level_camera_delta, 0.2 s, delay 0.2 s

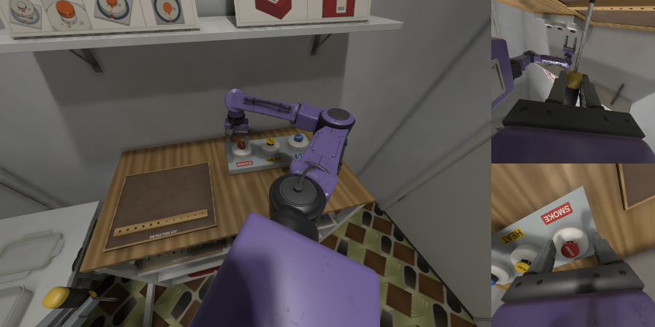R -36 509 563, 0 100 0, -100 0 6, 70. L -344 454 10, 46 6 89, -89 0 46, 28. Base. Head -62 49. Camera 648, 0 76 66, 100 0 0

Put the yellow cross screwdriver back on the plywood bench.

R461473405500500500480 L500500500500500500490 B500500500
